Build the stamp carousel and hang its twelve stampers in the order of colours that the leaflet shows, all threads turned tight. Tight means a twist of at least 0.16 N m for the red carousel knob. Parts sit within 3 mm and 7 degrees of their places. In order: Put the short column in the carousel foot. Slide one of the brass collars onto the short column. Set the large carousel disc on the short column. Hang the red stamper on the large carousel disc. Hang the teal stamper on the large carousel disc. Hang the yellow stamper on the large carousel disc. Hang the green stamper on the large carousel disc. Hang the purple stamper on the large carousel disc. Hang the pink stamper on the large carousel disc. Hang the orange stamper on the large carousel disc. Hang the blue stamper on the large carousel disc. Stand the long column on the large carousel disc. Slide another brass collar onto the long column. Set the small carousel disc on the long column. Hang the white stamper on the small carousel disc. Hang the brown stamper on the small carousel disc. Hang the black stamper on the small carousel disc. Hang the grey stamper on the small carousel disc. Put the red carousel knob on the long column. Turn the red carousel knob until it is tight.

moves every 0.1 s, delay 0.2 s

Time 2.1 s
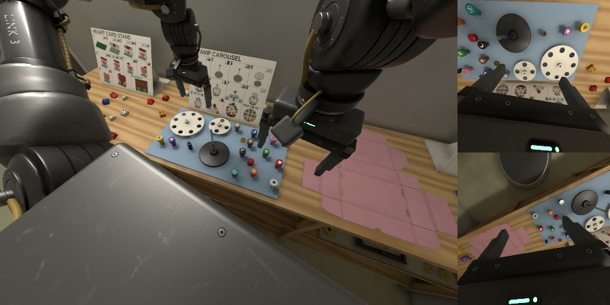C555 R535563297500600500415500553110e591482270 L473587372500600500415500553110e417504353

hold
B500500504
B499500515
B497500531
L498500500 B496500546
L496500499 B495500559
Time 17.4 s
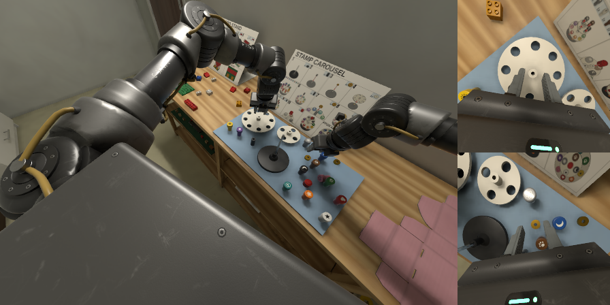C555 R593627347501593537600500497039e629546275 L542627403506593537599500483036e486534364

R500517499
R500526499
R500529500
R499528500
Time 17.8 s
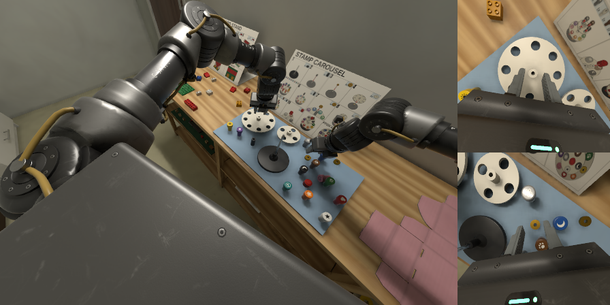C555 R593631347501593537600500497039e629548275 L542627403506593537599500484036e486534364

R499524500
R499515500
R500508500
hold
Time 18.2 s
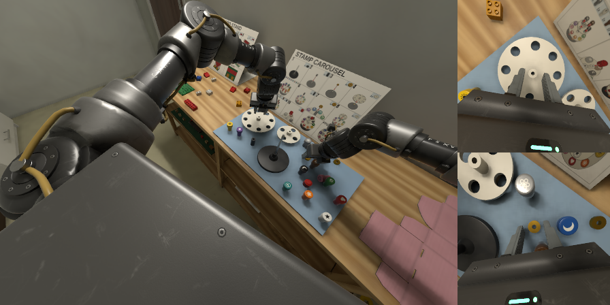C555 R593641347501593537600500497039e628555276 L542627403506593537599500484036e486534364

hold
hold
R500500500501501500482
hold
R500500500500500500500
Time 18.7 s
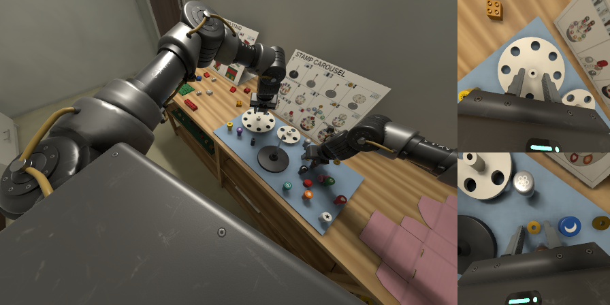C555 R593642347501593537600500497039e628557276 L542627403506593537599500484036e486534364

hold
hold
hold
R500500499500500500495
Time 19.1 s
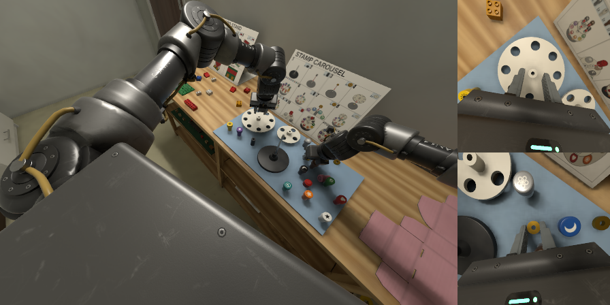C555 R593642347501593537600500496025e628557275 L542627403506593537599500484036e486534364

hold
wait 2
R495490500
R489479500
R481464500e494475508
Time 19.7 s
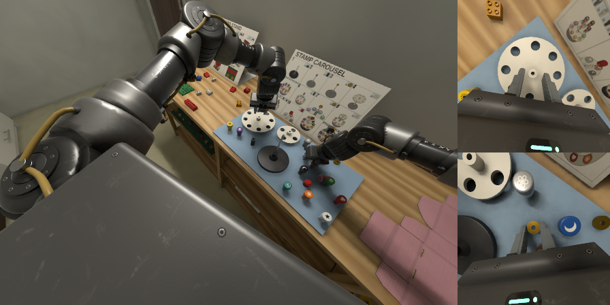C555 R593642347501593537600500496025e628557275 L542627403506593537599500484036e486534364

R477456499e492468510
R474451499
R473451498
R473451499
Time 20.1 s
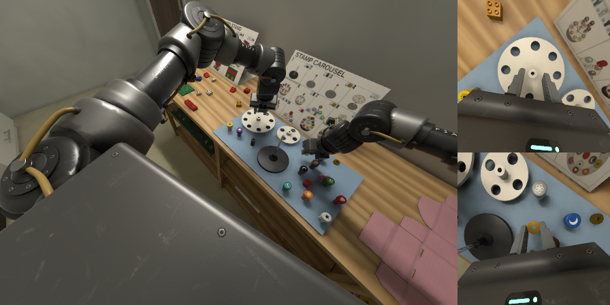C555 R586629346501593538600500496025e626549278 L542627403506593537599500484036e486534364

R473450499e481456510
R470451499e478452509
R467454498e474454509
R460465498e468459511
